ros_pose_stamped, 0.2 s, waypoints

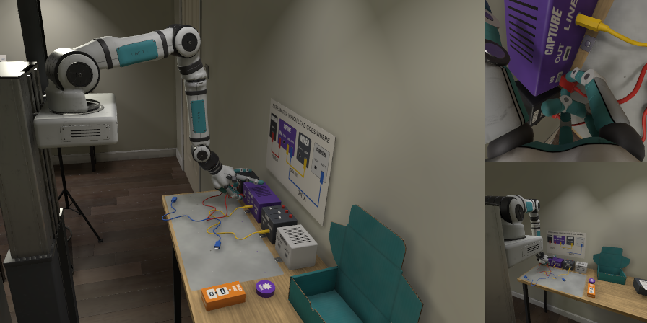R 612 154 46, 63 -1 -78, -63 58 -51, 90, tips 0 -124 124, 15 -8 147, -12 -17 93, -9 11 146, -112 -36 130. Base. Camera 178 -1149 745, 30 88 -37, 95 -30 5
pose: {position: {x: 0.6119, y: 0.1545, z: 0.0457}, orientation: {x: -0.431, y: 0.839, z: -0.157, w: 0.292}}
gripper: {position: 0.0901}
thumb: {thumb_x: 0.0000, thumb_y: -0.1239, thumb_z: 0.1236}
index: {index_x: 0.0155, index_y: -0.0082, index_z: 0.1473}
middle: {middle_x: -0.0120, middle_y: -0.0167, middle_z: 0.0934}
ring: {ring_x: -0.0093, ring_y: 0.0112, ring_z: 0.1460}
little: {little_x: -0.1119, little_y: -0.0365, little_z: 0.1297}
base: {forward: 0.0000, left: 0.0000, turn_left: 0.000}

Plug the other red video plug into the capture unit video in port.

pose: {position: {x: 0.6164, y: 0.1552, z: 0.0477}, orientation: {x: -0.431, y: 0.840, z: -0.156, w: 0.291}}
gripper: {position: 0.0764}
thumb: {thumb_x: 0.0000, thumb_y: -0.1252, thumb_z: 0.1233}
index: {index_x: 0.0012, index_y: 0.0001, index_z: 0.1391}
ring: {ring_x: 0.0010, ring_y: 0.0009, ring_z: 0.1381}
little: {little_x: -0.1118, little_y: -0.0365, little_z: 0.1298}
base: {forward: 0.0003, left: 0.0007, turn_left: 0.000}
